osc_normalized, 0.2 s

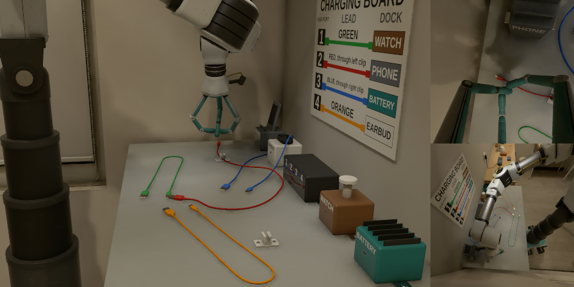R 522 126 31, 13 19 -97, -55 -80 -23, 20, tips 0 18 176, 13 8 168, -13 7 167. Base. Camera -8 -1017 362, 40 88 -27, 91 -41 0

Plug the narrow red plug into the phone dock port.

[0.000, 0.000, 0.000, 0.000, 0.000, 0.000, 0.69, 0.000, 0.055, -0.034, 0.000, 0.000, 0.000, 0.000, 0.000, 0.000, 0.000, 0.000, 0.000]
